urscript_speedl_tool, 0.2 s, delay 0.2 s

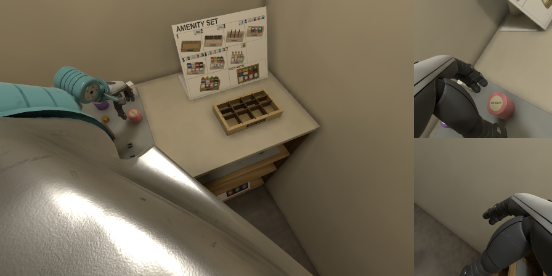R 312 738 -195, 0 100 0, 93 0 36, 96, tips 15 -12 123, 21 106 124, 4 106 125. L -287 488 433, 0 100 1, -1 1 -100, 69, tips 15 -5 124, 24 -89 125, 6 -88 125. Base. Head 40 58. Camera 1470, 0 85 53, 100 0 0

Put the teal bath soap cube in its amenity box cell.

speedl(in_tool([0.000, 0.000, 0.000, 0.00, 0.00, 0.00]), a=5) # right
rq_move(0) # right
set_thumb([0.000, 0.000, 0.000]) # right
set_index([0.000, 0.000, 0.000]) # right
set_middle([0.000, 0.000, 0.000]) # right
speedl(in_tool([-0.207, -0.014, -0.017, 0.00, -0.01, -0.73]), a=5) # left
rq_move(73) # left
set_thumb([0.000, 0.000, 0.000]) # left
set_index([0.000, 0.000, 0.000]) # left
set_middle([0.000, 0.000, 0.000]) # left
set_base([0.000, 0.000, 0.00])
set_head([0.00, 0.00])
